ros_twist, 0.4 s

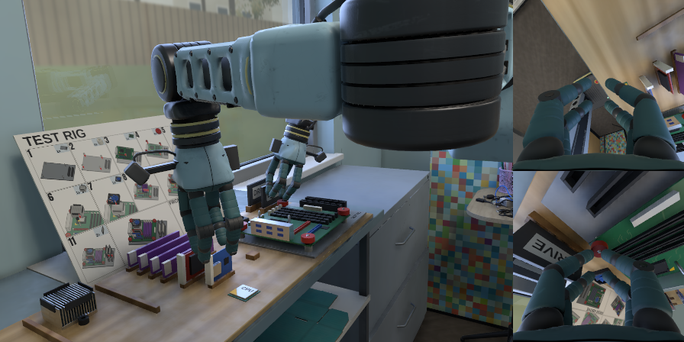R 513 -40 69, 23 27 -93, -78 62 -1, 9, tips 18 -14 131, 19 11 130, -19 14 131, -19 -13 131. L 340 400 134, -5 -5 -100, 85 -53 -1, 18, tips 18 17 131, 19 -17 131, -19 -17 131, -19 17 131. Base. Camera -4 783 342, 56 -80 -22, -82 -56 -5

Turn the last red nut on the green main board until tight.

right_twist: {linear: {x: 0.008, y: -0.012, z: 0.002}, angular: {x: 0.00, y: -0.02, z: -1.09}}
right_gripper: {position: 0.026}
right_thumb: {thumb_x: 0.000, thumb_y: 0.000, thumb_z: 0.000}
right_index: {index_x: 0.000, index_y: 0.007, index_z: 0.001}
right_middle: {middle_x: 0.000, middle_y: 0.000, middle_z: 0.000}
right_ring: {ring_x: 0.000, ring_y: 0.000, ring_z: 0.000}
left_twist: {linear: {x: 0.000, y: 0.001, z: 0.000}, angular: {x: 0.00, y: 0.00, z: 0.00}}
left_gripper: {position: 0.018}
left_thumb: {thumb_x: 0.000, thumb_y: 0.000, thumb_z: 0.000}
left_index: {index_x: 0.000, index_y: 0.000, index_z: 0.000}
left_middle: {middle_x: 0.000, middle_y: 0.000, middle_z: 0.000}
left_ring: {ring_x: 0.000, ring_y: 0.000, ring_z: 0.000}
cmd_vel: {linear: {x: 0.000, y: 0.000}, angular: {z: 0.000}}
